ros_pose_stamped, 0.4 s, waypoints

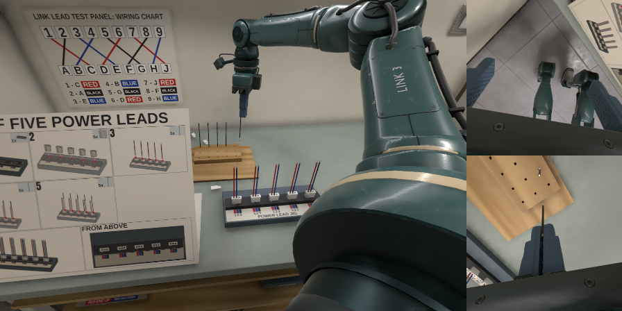R 499 -475 158, 0 3 -100, 54 -84 -2, 1. L 461 233 269, 0 0 -100, 0 -100 0, 110. Base. Head -43 35. Camera 94 -59 404, 60 -56 -58, -68 -73 0
right_pose: {position: {x: 0.4990, y: -0.4755, z: 0.1580}, orientation: {x: -0.960, y: -0.279, z: -0.005, w: 0.012}}
right_gripper: {position: 0.0014}
left_pose: {position: {x: 0.4609, y: 0.2331, z: 0.2688}, orientation: {x: 1.000, y: 0.001, z: -0.001, w: 0.001}}
left_gripper: {position: 0.1100}
base: {forward: 0.0000, left: 0.0000, turn_left: 0.000}
head: {pan: -0.746, tilt: 0.613}

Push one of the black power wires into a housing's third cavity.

right_pose: {position: {x: 0.3448, y: -0.4679, z: 0.1655}, orientation: {x: -0.960, y: -0.279, z: -0.003, w: 0.006}}
right_gripper: {position: 0.0004}
left_pose: {position: {x: 0.4604, y: 0.2328, z: 0.2692}, orientation: {x: 1.000, y: 0.001, z: 0.000, w: 0.000}}
